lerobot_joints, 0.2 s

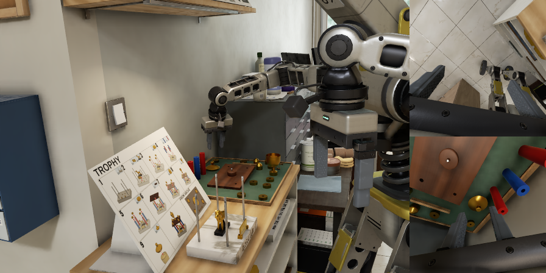R joints 90 89 -101 101 71 -80 -84, 368 -534 132, 5 -28 -96, 99 17 1, 40. L joints 138 77 -118 117 -72 102 -140, 342 344 305, 0 0 -100, 0 -100 0, 110. Torso joints 437. Base. Camera 629 843 535, -15 -96 -25, -98 17 -6
{"right_j1.pos": 90.4, "right_j2.pos": 88.6, "right_j3.pos": -101.4, "right_j4.pos": 101.0, "right_j5.pos": 71.3, "right_j6.pos": -80.2, "right_j7.pos": -84.0, "right_grip.pos": 36, "left_j1.pos": 138.3, "left_j2.pos": 76.8, "left_j3.pos": -118.4, "left_j4.pos": 117.2, "left_j5.pos": -72.2, "left_j6.pos": 102.0, "left_j7.pos": -140.3, "left_grip.pos": 100, "t1.pos": 436.5, "forward.pos": 0.0, "left.pos": 0.0, "turn_left.pos": 0.0}

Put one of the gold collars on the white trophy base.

{"right_j1.pos": 87.7, "right_j2.pos": 91.5, "right_j3.pos": -101.7, "right_j4.pos": 94.9, "right_j5.pos": 70.0, "right_j6.pos": -73.1, "right_j7.pos": -95.8, "right_grip.pos": 36, "left_j1.pos": 138.3, "left_j2.pos": 76.8, "left_j3.pos": -118.4, "left_j4.pos": 117.2, "left_j5.pos": -72.2, "left_j6.pos": 102.0, "left_j7.pos": -140.3, "left_grip.pos": 100, "t1.pos": 436.5, "forward.pos": 0.0, "left.pos": 0.0, "turn_left.pos": 0.0}
